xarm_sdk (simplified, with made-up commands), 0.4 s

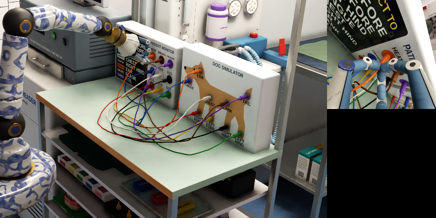R 641 34 179, 81 0 -58, 29 -87 40, 1, tips 0 -10 133, 4 3 130, -9 5 133. Base. Camera -542 -1580 842, 57 72 -40, 80 -60 5
arm.set_servo_cartesian([640.9, 33.7, 179.3, 145.3, -45.0, 44.6])
arm.set_gripper_position(5)
arm.move_thumb(0.0, -9.9, 133.3)
arm.move_index(4.2, 2.5, 129.9)
arm.move_middle(-9.0, 5.3, 133.4)
base.move(0.0, 0.0, 0.0)

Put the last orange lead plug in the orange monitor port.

arm.set_servo_cartesian([638.2, 34.0, 179.2, 145.2, -45.2, 44.6])
arm.set_gripper_position(0)
arm.move_thumb(0.0, -3.8, 130.5)
arm.move_index(2.3, 1.6, 129.2)
arm.move_middle(-0.9, 0.4, 128.6)
base.move(0.3, 0.0, 0.0)
